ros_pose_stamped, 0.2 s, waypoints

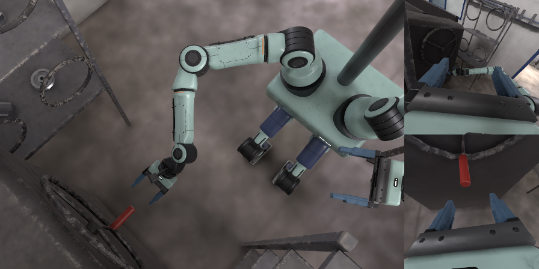R 563 -254 621, 78 -15 -61, 0 -97 24, 75. L 236 135 1088, 49 -86 -12, -85 -51 16, 94. Camera 566 12 1880, -22 -20 -95, -68 73 1
right_pose: {position: {x: 0.5630, y: -0.2542, z: 0.6205}, orientation: {x: 0.894, y: 0.053, z: 0.430, w: 0.111}}
right_gripper: {position: 0.0747}
left_pose: {position: {x: 0.2355, y: 0.1345, z: 1.0884}, orientation: {x: 0.676, y: -0.322, z: 0.544, w: 0.378}}
left_gripper: {position: 0.0940}

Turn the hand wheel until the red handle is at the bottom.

right_pose: {position: {x: 0.5411, y: -0.2541, z: 0.6326}, orientation: {x: 0.895, y: 0.053, z: 0.428, w: 0.111}}
left_pose: {position: {x: 0.2358, y: 0.1345, z: 1.0879}, orientation: {x: 0.677, y: -0.322, z: 0.544, w: 0.378}}
